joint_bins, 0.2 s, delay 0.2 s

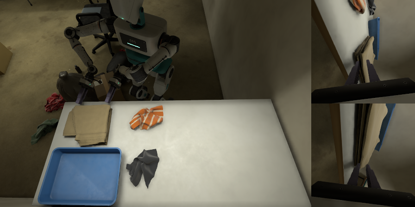R joints 85 55 -118 115 -12 -54 12, 613 -226 878, 94 10 -33, 31 18 93, 24. L joints 92 -10 -123 103 -153 102 50, 508 -41 878, 94 9 -34, 32 17 93, 27. Torso joints 307. Base. Camera 814 584 1869, -40 -27 -88, -48 87 -5

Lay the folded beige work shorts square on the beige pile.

140 133 126 138 148 127 114 54 140 129 133 138 143 125 134 53 124 128 128 128
